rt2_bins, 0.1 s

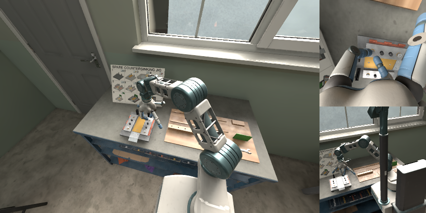R 475 371 77, -5 -2 -100, -81 58 3, 11, tips 0 -15 157, 124 0 138, 0 15 157, -124 0 138. Base. Camera 17 182 728, 65 16 -74, 24 -97 0

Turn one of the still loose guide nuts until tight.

0 128 128 124 128 128 128 237 128 128 128 128 128 128 128 128 128 128 128 128 128 128 128
